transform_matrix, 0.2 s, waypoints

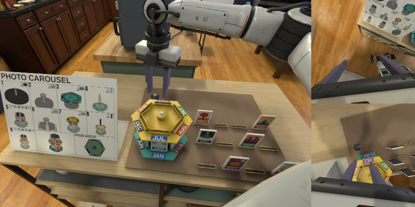R 527 -231 997, -1 0 -100, -80 -60 0, 49. L 403 362 1175, 0 0 -100, 0 -100 0, 128. Base. Head -26 44. Camera 144 -36 1348, 65 -32 -69, -44 -90 0
right matrix: 0.602 -0.799 -0.008 0.527 -0.799 -0.602 0.004 -0.231 -0.008 0.004 -1.000 0.997; gripper: 0.049
left matrix: 1.000 0.000 0.000 0.403 0.000 -1.000 0.001 0.362 0.000 -0.001 -1.000 1.175; gripper: 0.128
base: 0.000 0.000 0.000
head: -0.454 0.767

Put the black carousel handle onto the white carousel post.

right matrix: 0.819 -0.573 -0.001 0.562 -0.573 -0.819 -0.002 -0.242 0.000 0.002 -1.000 0.980
left matrix: 1.000 0.000 0.000 0.403 0.000 -1.000 0.000 0.362 0.000 0.000 -1.000 1.175
